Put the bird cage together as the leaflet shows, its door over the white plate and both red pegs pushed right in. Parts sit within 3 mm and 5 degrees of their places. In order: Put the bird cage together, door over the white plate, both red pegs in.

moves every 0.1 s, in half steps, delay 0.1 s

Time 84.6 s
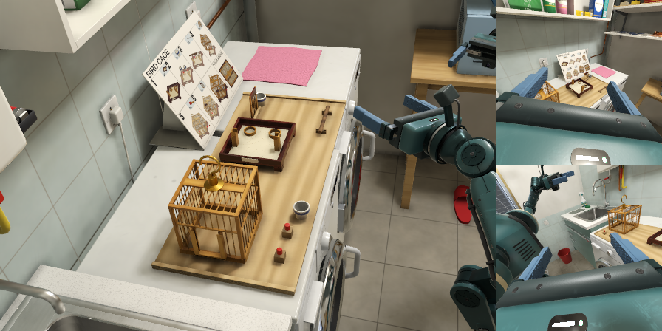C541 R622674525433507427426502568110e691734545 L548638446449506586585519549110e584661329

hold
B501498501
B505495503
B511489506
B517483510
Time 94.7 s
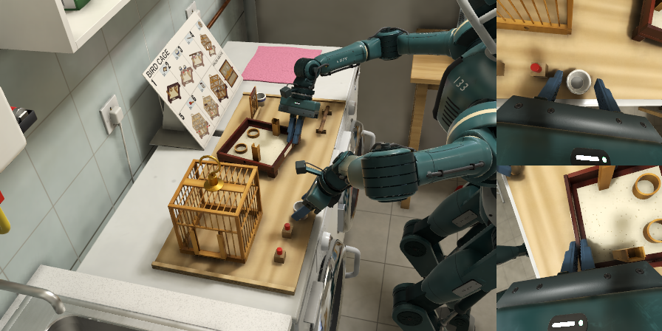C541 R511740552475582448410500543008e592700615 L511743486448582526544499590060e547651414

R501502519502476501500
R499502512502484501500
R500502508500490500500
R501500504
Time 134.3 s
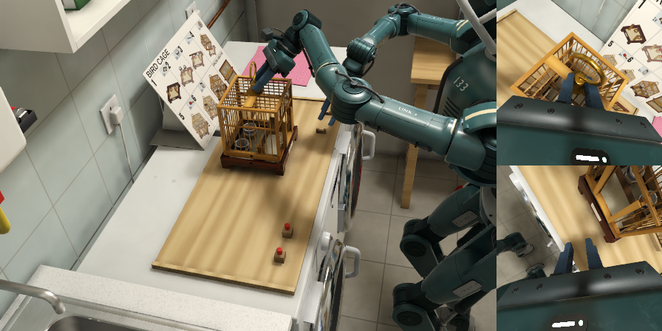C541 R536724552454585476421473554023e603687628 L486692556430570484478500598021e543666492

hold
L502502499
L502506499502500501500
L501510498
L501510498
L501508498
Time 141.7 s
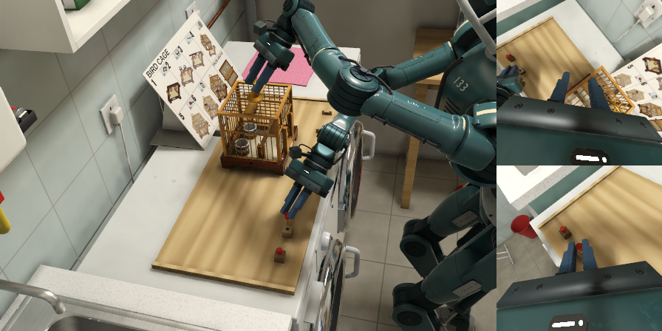C541 R504729470443564448432500573012e570703564 L486677531441576474460499591036e540647474

R551486556484526477500
R556494559484528477500
R556496559484528477500
R549498561482526476500
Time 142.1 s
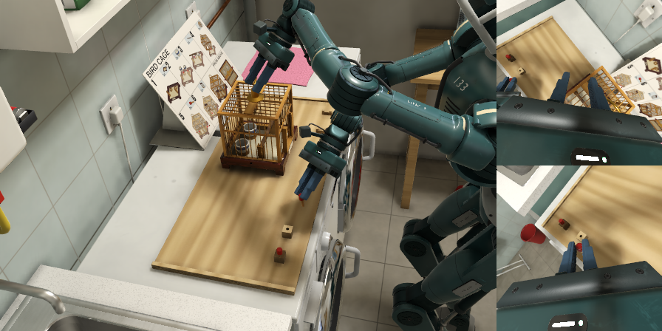C541 R514725481444566450446517583012e573706576 L486677531441576474460499591036e540647474

R542500564482526476500
R537502568484528477500
R533502569484528475500
R526502572482528474500
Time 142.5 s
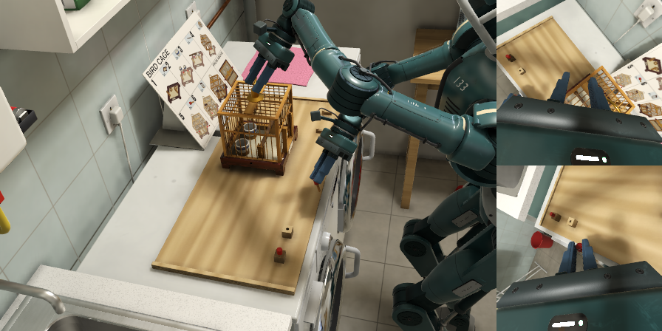C541 R522724492445568451464533587012e579713586 L486677531441576474460499591036e540647474

R521504572482528476500
R516506575484528477500
R512506576484526477500
R510504577484526477500
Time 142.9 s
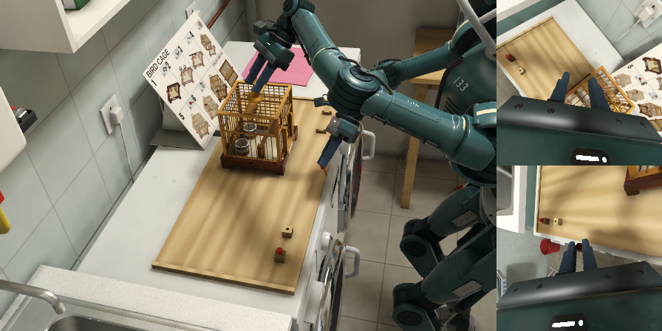C541 R528725509447571454492550586012e586717596 L486677531441576474460499591036e540647474

R508504577484526477500
R505506578484528477500
R503508580484528477500
R501508579484528477500
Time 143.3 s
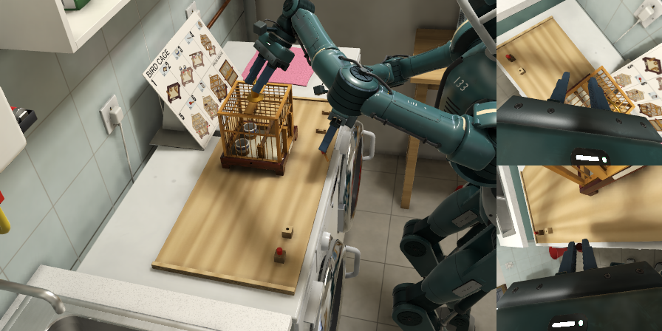C541 R530726525450574454517560578012e595719605 L486677531441576474460499591036e540647474

R498506581482526476500
R498506581482526476500
R498508581484528477500e539492538
R497508578484528477500
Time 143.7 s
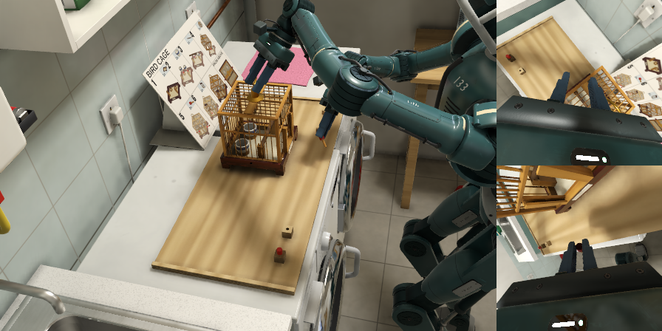C541 R531727542454576454541564564012e604720613 L486677531441576474460499591036e540647474

R493506577483528479500
R491506576483526479500
R489508576484526477500
R488510573484528477500
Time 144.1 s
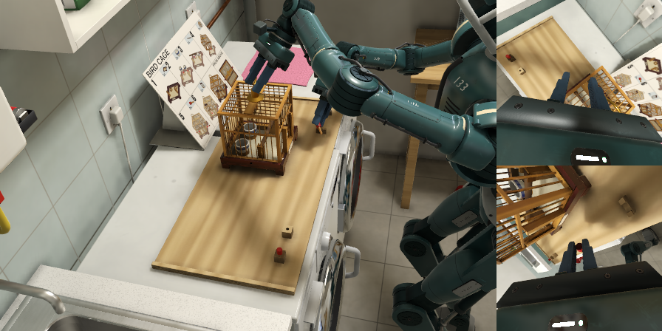C541 R530728558457577453562563546012e611718619 L486677531441576474460499591036e540647474

R485510570484528477500
R479510567484528477500
R474508565484526477500
R468510562483526479500
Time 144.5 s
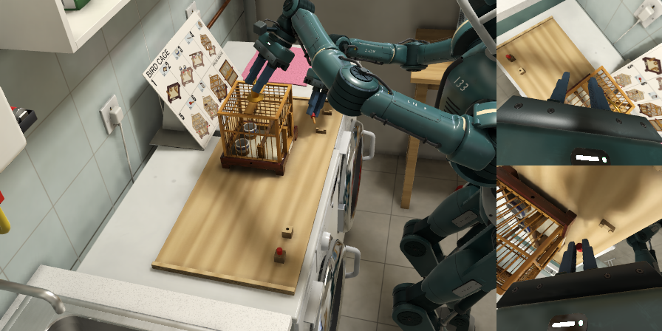C541 R527731573461578451580555524012e614716622 L486677531441576474460499591036e540647474

R464512556483528479500
R453514549484528477500
R443514542484528477500
R435516538484528477500
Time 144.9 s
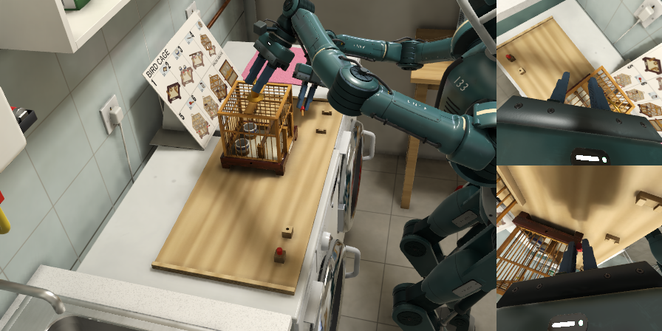C541 R519733585464578448590543501012e610715621 L486677531440576474460499591036e540647474

R433516533485528479500
R436522520485526479500
R443528503486522482500
R460528487491516487500
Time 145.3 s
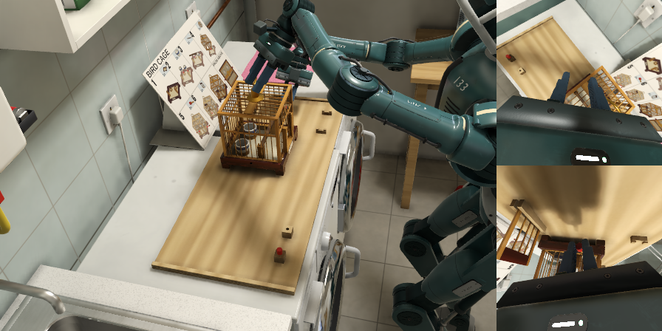C541 R507736591466577446594529482012e598711615 L486677531441576474460499591036e540647474

R479522480498510493500
R492512485
hold
hold
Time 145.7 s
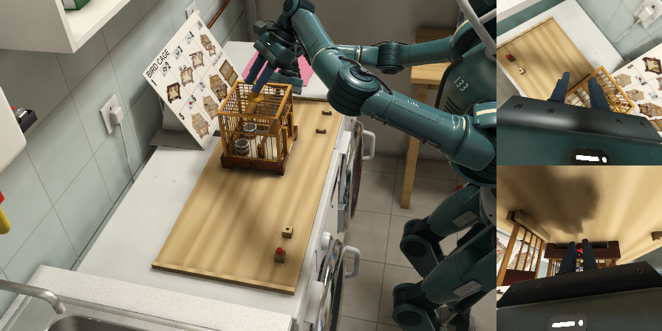C541 R500741589467577445594520471012e592710610 L486677531441576474460499591036e540647474

hold
R495500495498498501500 L504510485500500500496
R488500490 L507520469
R483498485498496501500 L509534444
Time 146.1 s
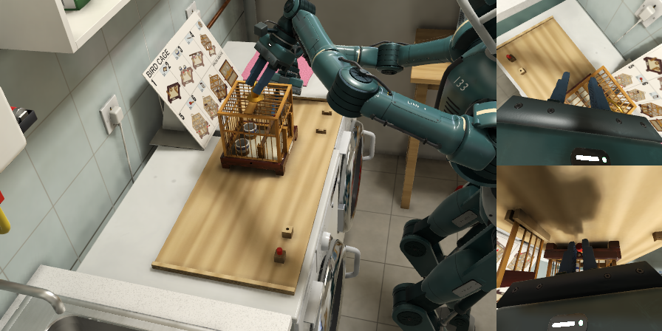C541 R500741588467576444594520471012e592710610 L486678530440576474460499592032e540647473

R483498485498496501500 L512544428
R485500486498496499500 L515554415e490502408
R487500486 L517558409e498502404
R492500485 L520560406e500512402
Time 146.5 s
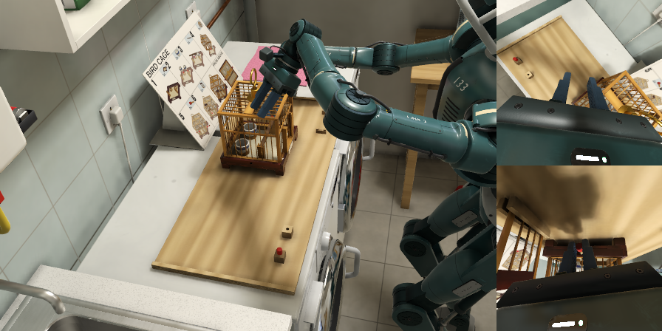C541 R496741585468575442594520474012e588708607 L488688515440576475460499592032e536649457

R495500482 L520562406499498498500
R495500480 L518562405
R495502480 L518560405
R495500482 L518560405
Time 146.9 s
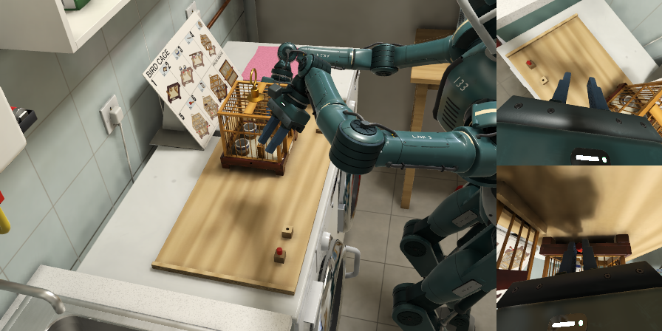C541 R495741582468575442594520474012e587708605 L492698497441576474460499592032e536653437

R495500482 L518560405
R495500488 L518560405
L517560407
L517560407
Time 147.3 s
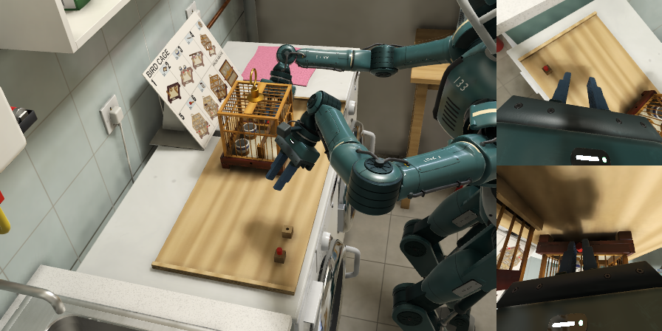C541 R494741579468575442594520474012e586708604 L495711478441576474460500592032e541661418

L517562409
L513564416
L507562429
R499500498498500501500 L498552454
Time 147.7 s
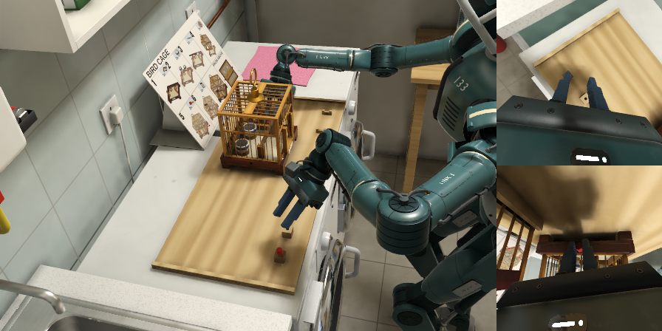C541 R494741579468575442594520474012e586708604 L498725457441576474460500592032e551669401

L494540478
L493522494
hold
hold
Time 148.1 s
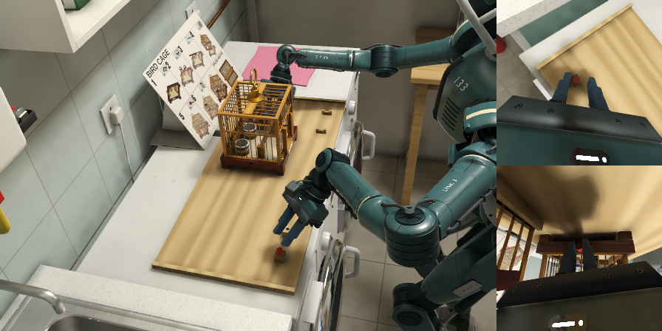C541 R494741579468575442594520474012e586708604 L497732453441576474460500592032e554672398

hold
L499512498501498502500
L497524497
L493534494499498502500
L491534495
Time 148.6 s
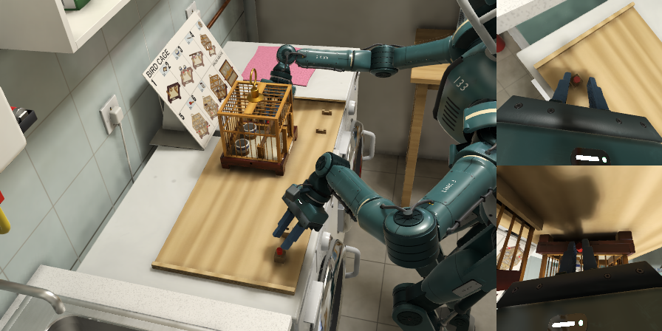C541 R494741579468575442594520474012e586708604 L497735452440576474459499591032e554673398

L489530495
L491524495
R501500498 L495514496
L498506499
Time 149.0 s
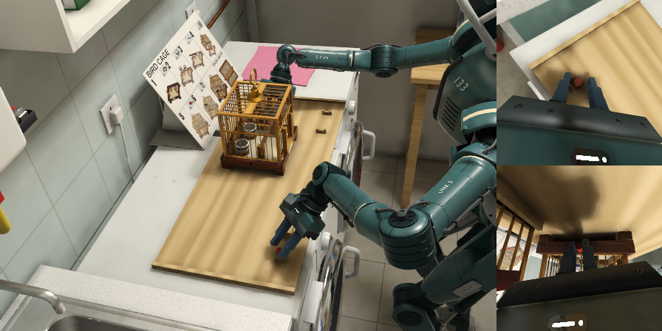C541 R494741579468575442594520474012e586708604 L495741451440576473459500591032e553675399

hold
hold
R501500498500500500514 L500500500500500500476
hold
hold
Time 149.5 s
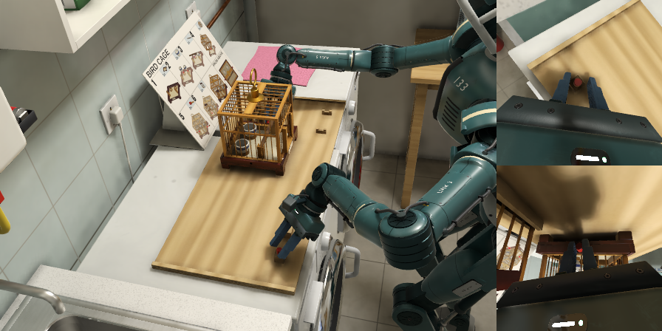C541 R494741579468575442594520473016e586708604 L495741451440576473459499591028e553676399

hold
hold
hold
R502496507 L500492500
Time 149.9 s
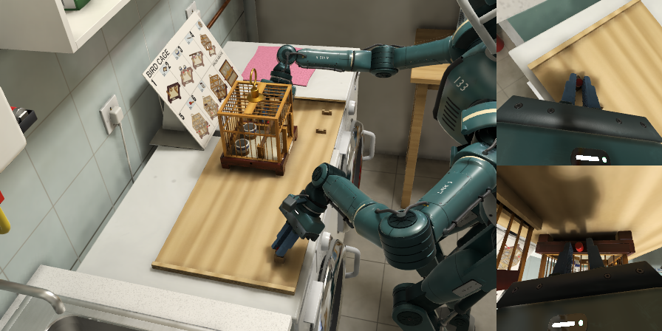C541 R494741578468575442594520473026e586708604 L495741451440576473459500591013e553676399

R507488519 L502480501e505488495
R510476530506494502500 L502464501e505482495
R513468537515486506500 L502452501
R511466534522482510500 L498450508505500497500
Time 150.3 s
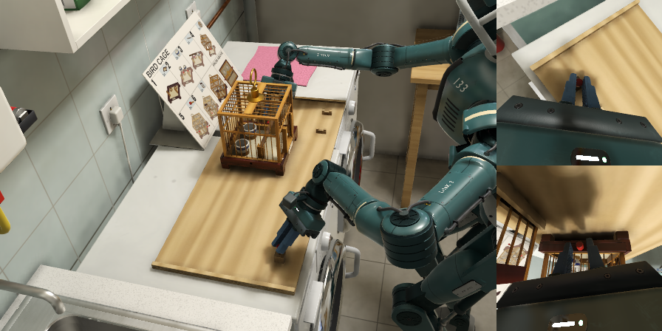C541 R495740581468575442594520474026e587708606 L495739451440576473459499591013e554674398

R508476523526478509500 L492460521513496491500
R502480515530476510500 L487476538523492486500
R497482510530476512500 L484494550528490481500
R499484510530476512500 L483508553531490479500
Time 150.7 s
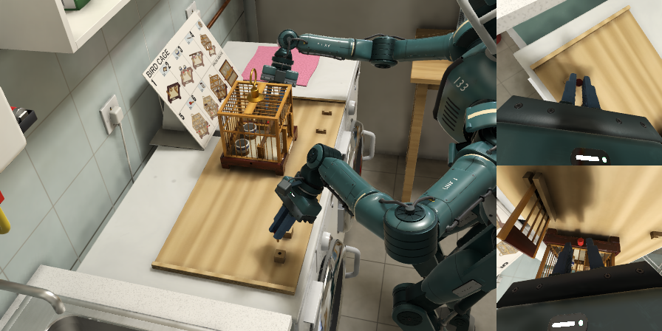C541 R497733587471583452595530494026e586702608 L494729455445581478456494590013e553671399

R499482510530476512500 L483512553533490480500
R497482510530476510500 L483512553532490482500
R497482510530476510500 L483510555532490482500
R497482510528474512500 L483510555533490480500
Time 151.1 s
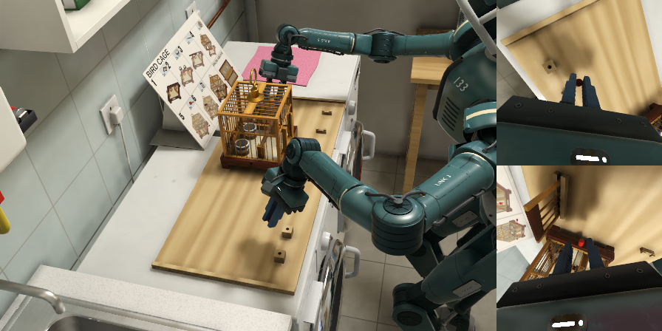C541 R497729589471589466591537518026e586699609 L490732466459591494448482583013e549671404

R497480512528476512500 L483510555533492480500e480502526
R497482512530476512500 L483508555533492480500
R497480510530476512500 L483506555532490482500
R497480510528476512500 L483506555533490480500
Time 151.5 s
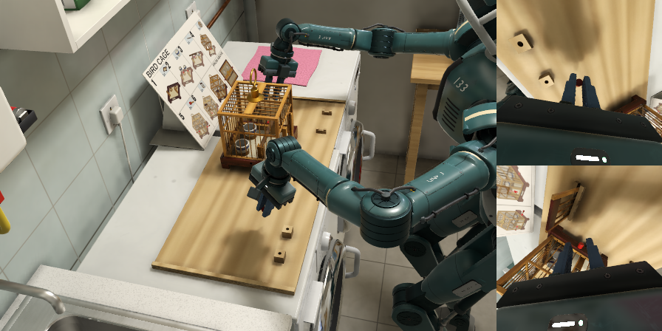C541 R496726591468593480583538541026e585696611 L487734478473596512439473574013e545672409

R495480509528476512500 L483508555533490480500
R495480511530476512500 L481508555533490480500
R497480510530476510500 L481506555532490482500
R497478510530476510500 L481504553532490482500
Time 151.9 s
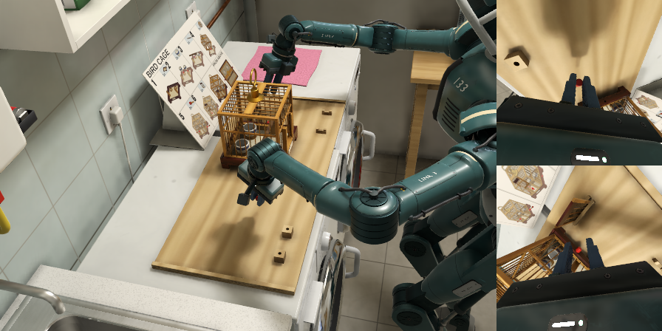C541 R495721593462592494571533562026e586693612 L484736489486594533429468563013e541676415

R495478509528476512500 L481504553533490480500
R495478509528476512500 L481504555531490479500
R495480511530476512500 L481504555531490479500
R493480509530476512500 L481504555532490482500
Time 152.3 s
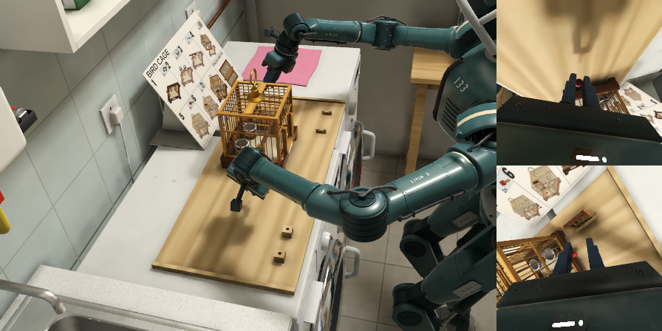C541 R495717595455589506556523580026e587691614 L480737501497585552420467550013e538682422

R493482509528476512500 L481504555532488482500
R491488510528476510500 L482508557530490481500
R487500511528476510500 L487514561530490483500
R483512508525480509500 L495518555525492486500
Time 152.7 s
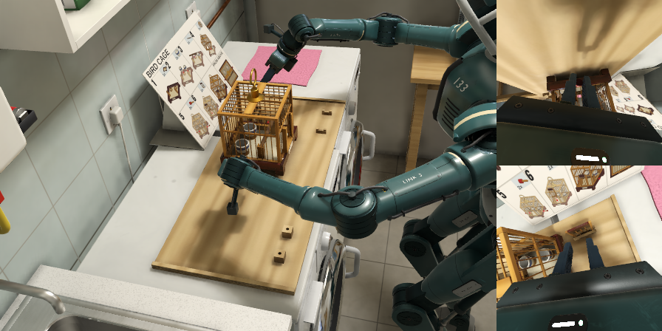C541 R494713597447584515542511590026e589689617 L477738511503574567413469538013e536689430

R484518506517488507500 L503520542515494492500
R488516505509494505500 L503514526507498496500
hold
L501500502
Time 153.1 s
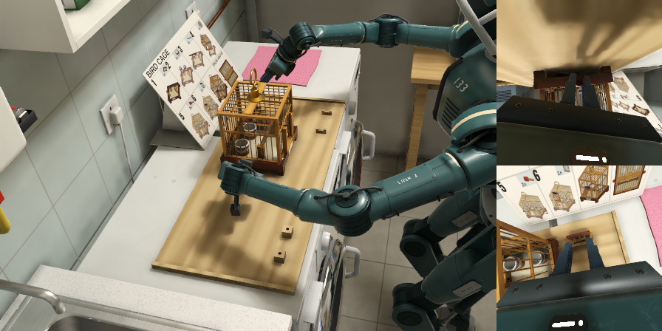C541 R490716599441578521530498595026e590691617 L477742522506563578408472529013e535695437

hold
L500500500
R498504499500498500540 L499502502
R494512500499498502540 L502508509498498499500
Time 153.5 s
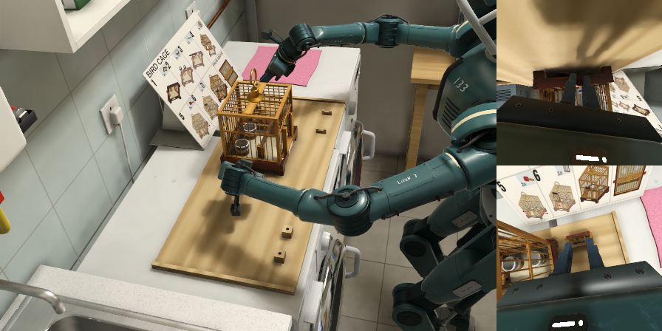C541 R490716599440577521530498595026e590691617 L477742522506562578408472529013e535695437

R487522503497498503540 L503510513
R481532503497498503540 L504508516
R479534502499498502540 L502504515
R481532503 L504502516
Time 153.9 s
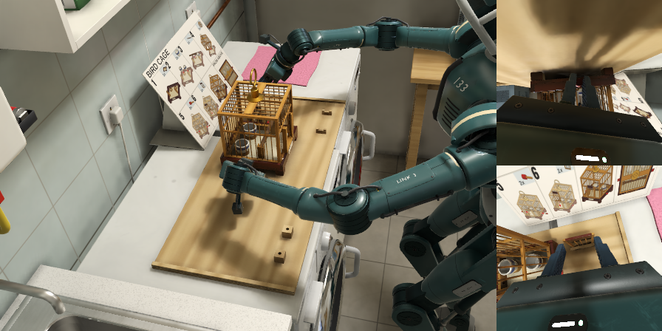C541 R487721599438577519528499596058e590693616 L478744525505563577408473529013e535696438

R484526504 L505500518
R488522505 L508500523
R493516502 L508502523
L505500518
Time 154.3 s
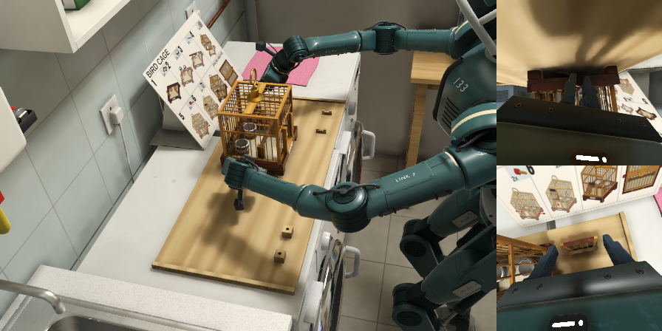C541 R484727600438577519528499596084e588695614 L479744529505563578408473529013e535696440

L503500513
hold
hold
L501500502
R499500502 L503500505
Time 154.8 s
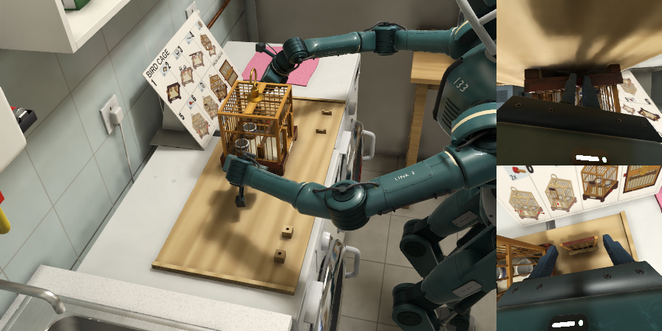C541 R484727600438576519528499596084e588695614 L480744531505563578408473529013e534696441

hold
hold
R500500500
hold
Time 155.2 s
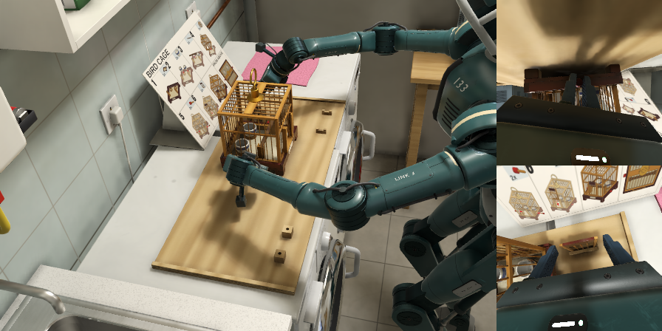C541 R484727600438576519528499596084e588695614 L480744531505563577408473528013e535696441

hold
R500496500
R500492500
hold
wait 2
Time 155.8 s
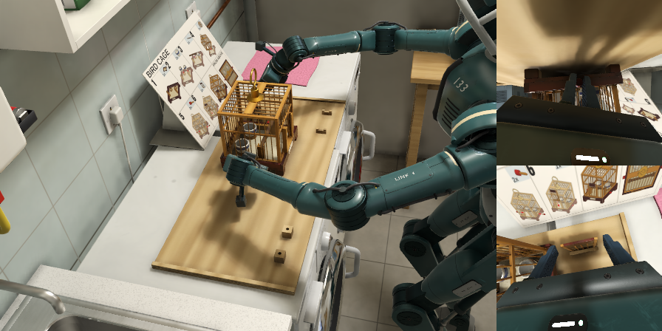C541 R484726600438576519528499596084e588695614 L480744531505563577408473528013e535696441

R502500501499500502477 L501500504500500500513
hold
hold
hold
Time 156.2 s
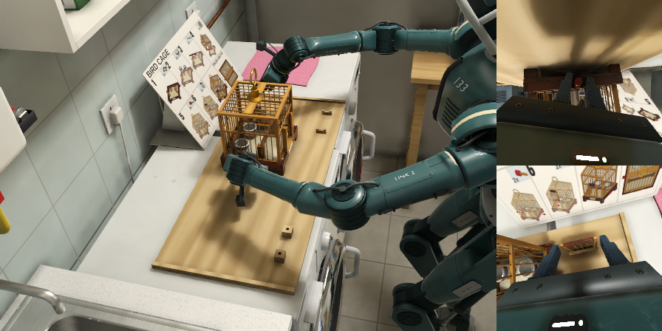C541 R484726600438576518528500596069e589695614 L480744531505563577408473528026e534696441

L501500502
hold
R500498500500500500495
R500488500 L500496494
R500472500 L499488483
R502456499 L495478465499502502500
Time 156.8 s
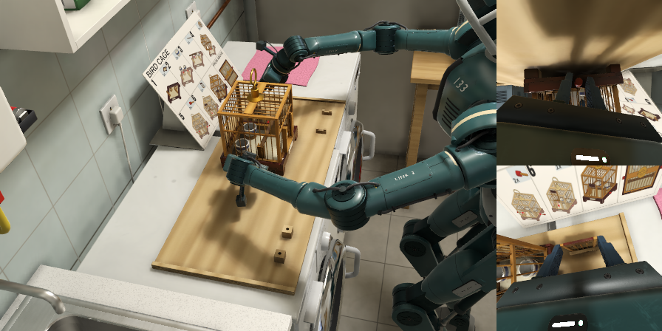C541 R484725600438576519528499596065e589694614 L480744531505563577408473528026e534696441

R509446496 L493468450497504503500
R533446484 L490462445496506507500
R563452474 L489458449493508509500
R584460465 L492466462493506509500
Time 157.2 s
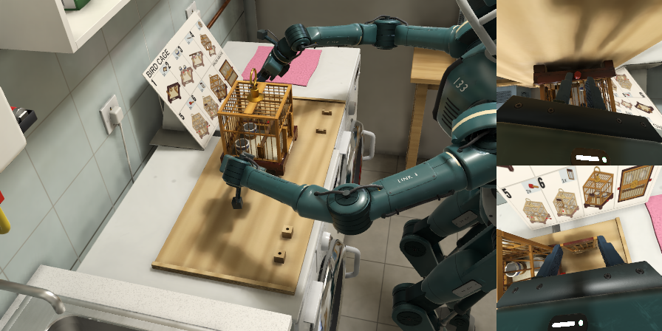C541 R485716599438576519528499596065e589691616 L478739523505564577409471530026e535692435

R594464462 L494478476496504505500
R595468458 L497492489
R595468456500500500500 L499496496499502502500
R591466449
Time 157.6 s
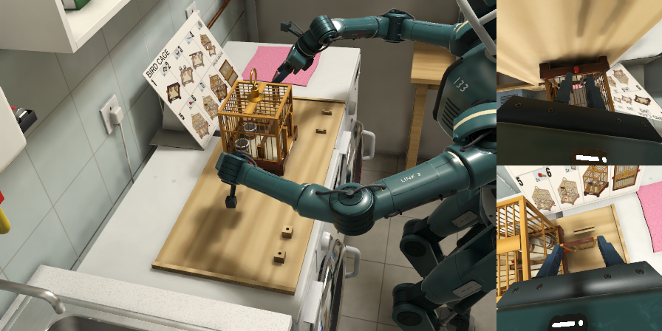C541 R503708592437575519528499596065e597689623 L477733516505567574412468535026e535689432

R583464440 L500500500
R564460426
R545458413500500500500
R517458403e440452454
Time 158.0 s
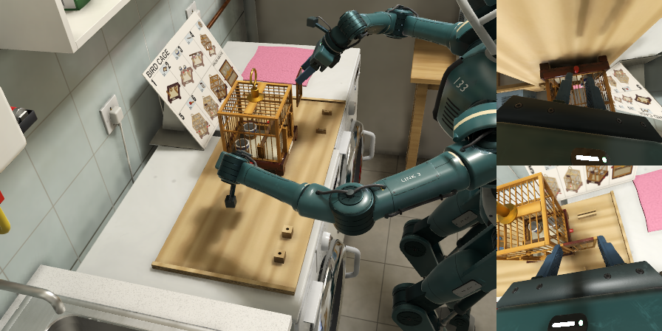C541 R522699578437575519528499596065e598687624 L476732516505567574412467535026e535689432

R493462398e434428444
R474464399500500500500e437422435
R465470403e443434428
R455478417499500502500e451454428
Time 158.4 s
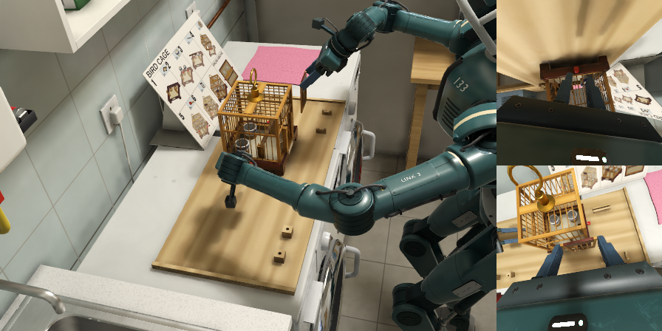C541 R522692561437575519528499596065e584675613 L476733516505567574412467535026e535689432

R451494439
R455506469
R467512493
R482510503
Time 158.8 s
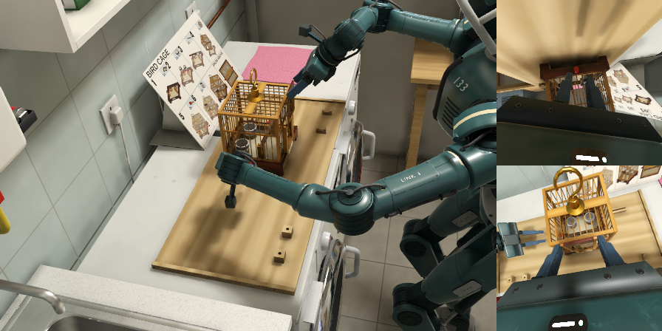C541 R513689545436575520528499596065e576669601 L476733516505567574412467535026e535689432

hold
hold
hold
R499502502
R501504504
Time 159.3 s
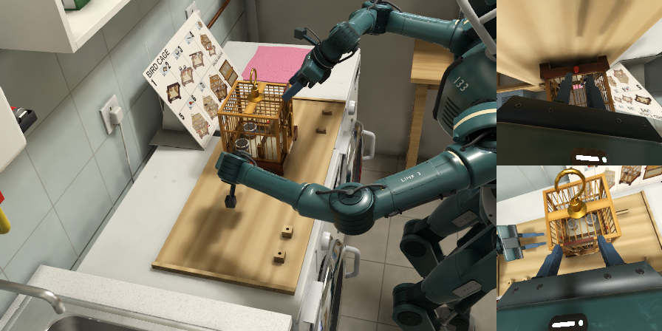C541 R510690546436574519528499596065e576670601 L476732516505567574412467535026e535689432

R502504507
R502504507
R502506507
R501508504
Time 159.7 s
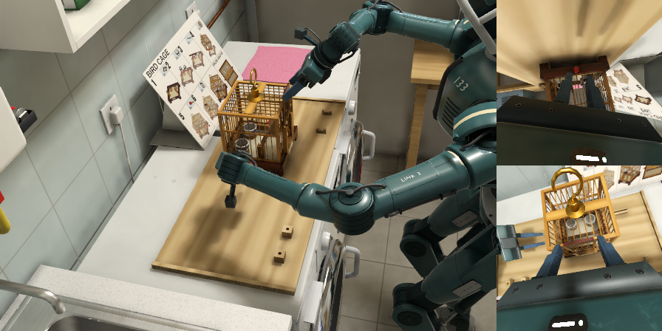C541 R510691547436574519528499596065e577670602 L476732516505567574412467535026e535689432

R499510502
R500510500
R500510500
R500508500
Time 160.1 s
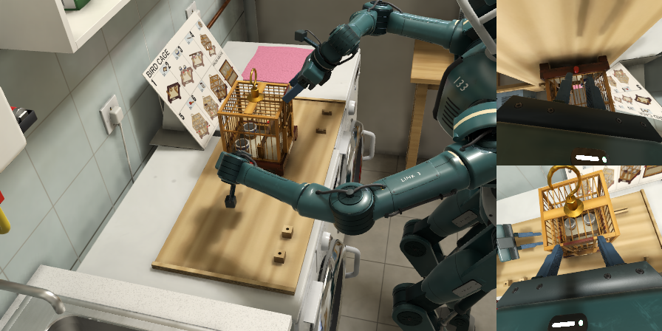C541 R510693547436574519528499596065e577671602 L476733516505567574412467535026e535689432

R500506500
hold
hold
hold
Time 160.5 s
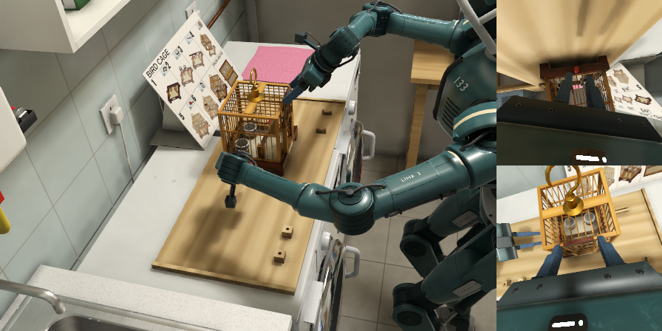C541 R510694547436574519528499596065e577672602 L476733516505567574412467535026e535689432

R500514500
R500528500
R499540502
R500544500
R498548499
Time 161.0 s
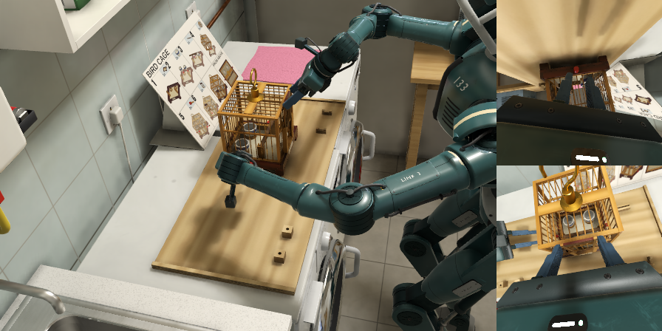C541 R510699547436574519528499596065e577675603 L476733516505567574412467535026e535689432

R498548499499498498500
R498542501
R499536502
R500530500
